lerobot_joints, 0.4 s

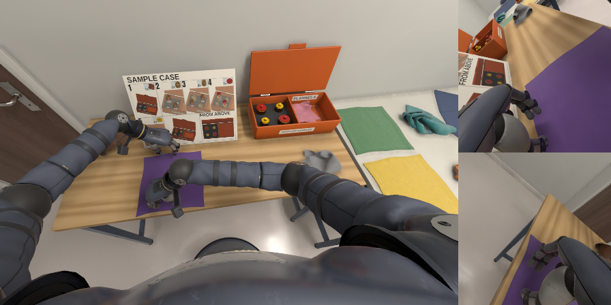R joints 40 2 -81 89 46 -57 -11, 334 191 889, 0 0 -100, 1 100 0, 35, tips 15 22 124, 24 72 126, 6 72 126, -10 40 66, -21 38 59. L joints 47 37 -59 68 95 -67 -76, 545 190 889, 0 0 -100, 0 100 0, 34, tips 15 -23 124, 24 -71 126, 6 -71 125, -10 -40 66, -22 -39 59. Torso joints 829. Base. Head -8 58. Camera 118 -9 1526, 52 -7 -85, -14 -99 0
{"right_j1.pos": 40.2, "right_j2.pos": 2.1, "right_j3.pos": -80.5, "right_j4.pos": 89.0, "right_j5.pos": 46.4, "right_j6.pos": -57.3, "right_j7.pos": -10.7, "right_grip.pos": 36, "right_thumb_x.pos": 14.8, "right_thumb_y.pos": 21.9, "right_thumb_z.pos": 124.2, "right_index_x.pos": 24.0, "right_index_y.pos": 71.5, "right_index_z.pos": 125.7, "right_middle_x.pos": 6.2, "right_middle_y.pos": 71.6, "right_middle_z.pos": 125.7, "right_ring_x.pos": -9.9, "right_ring_y.pos": 40.0, "right_ring_z.pos": 66.1, "right_little_x.pos": -21.0, "right_little_y.pos": 38.5, "right_little_z.pos": 59.3, "left_j1.pos": 47.1, "left_j2.pos": 36.6, "left_j3.pos": -59.2, "left_j4.pos": 68.3, "left_j5.pos": 94.5, "left_j6.pos": -66.9, "left_j7.pos": -75.7, "left_grip.pos": 35, "left_thumb_x.pos": 14.8, "left_thumb_y.pos": -22.6, "left_thumb_z.pos": 124.3, "left_index_x.pos": 23.6, "left_index_y.pos": -71.4, "left_index_z.pos": 125.6, "left_middle_x.pos": 6.1, "left_middle_y.pos": -70.8, "left_middle_z.pos": 125.3, "left_ring_x.pos": -10.1, "left_ring_y.pos": -40.5, "left_ring_z.pos": 65.9, "left_little_x.pos": -21.6, "left_little_y.pos": -39.1, "left_little_z.pos": 59.5, "t1.pos": 829.1, "forward.pos": 0.0, "left.pos": 0.0, "turn_left.pos": 0.0, "pan.pos": -7.9, "tilt.pos": 58.1}

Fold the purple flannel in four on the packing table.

{"right_j1.pos": 38.7, "right_j2.pos": 1.4, "right_j3.pos": -81.4, "right_j4.pos": 84.4, "right_j5.pos": 46.3, "right_j6.pos": -53.7, "right_j7.pos": -13.3, "right_grip.pos": 36, "right_thumb_x.pos": 14.9, "right_thumb_y.pos": 21.5, "right_thumb_z.pos": 125.0, "right_index_x.pos": 24.1, "right_index_y.pos": 71.5, "right_index_z.pos": 125.7, "right_middle_x.pos": 6.2, "right_middle_y.pos": 71.5, "right_middle_z.pos": 125.7, "right_ring_x.pos": -10.0, "right_ring_y.pos": 39.6, "right_ring_z.pos": 65.5, "right_little_x.pos": -20.6, "right_little_y.pos": 38.5, "right_little_z.pos": 59.3, "left_j1.pos": 45.9, "left_j2.pos": 34.0, "left_j3.pos": -59.0, "left_j4.pos": 62.6, "left_j5.pos": 94.5, "left_j6.pos": -65.8, "left_j7.pos": -80.1, "left_grip.pos": 35, "left_thumb_x.pos": 14.6, "left_thumb_y.pos": -22.3, "left_thumb_z.pos": 124.5, "left_index_x.pos": 23.5, "left_index_y.pos": -71.3, "left_index_z.pos": 125.8, "left_middle_x.pos": 6.1, "left_middle_y.pos": -71.0, "left_middle_z.pos": 125.3, "left_ring_x.pos": -10.3, "left_ring_y.pos": -40.5, "left_ring_z.pos": 66.5, "left_little_x.pos": -21.4, "left_little_y.pos": -39.1, "left_little_z.pos": 60.1, "t1.pos": 829.2, "forward.pos": 0.0, "left.pos": 0.0, "turn_left.pos": 0.0, "pan.pos": -7.9, "tilt.pos": 58.0}
